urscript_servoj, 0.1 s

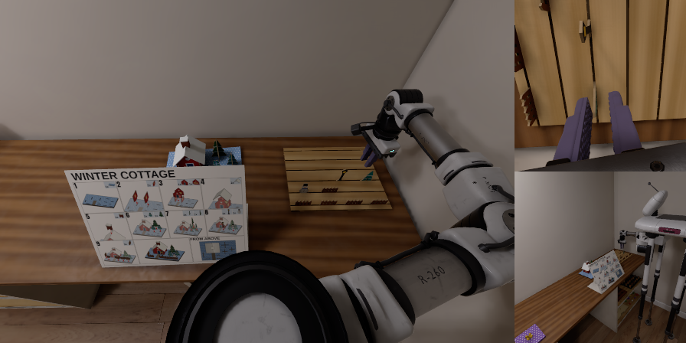R joints 78 90 -94 80 -89 86 -98, 711 -366 113, 0 1 -100, 98 18 0, 18. Torso joints 682. Base. Head 0 53. Camera 244 0 665, 61 0 -80, 0 -100 0
servoj([1.3574, 1.5758, -1.6432, 1.3923, -1.5479, 1.5011, -1.7182])
rq_move(213)
set_torso([0.682])
set_base([0.000, 0.000, 0.0000])
set_head([-0.0014, 0.9201])

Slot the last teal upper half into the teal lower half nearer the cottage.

servoj([1.3657, 1.5658, -1.6513, 1.2994, -1.5488, 1.4924, -1.6970])
set_base([0.000, 0.000, 0.0001])
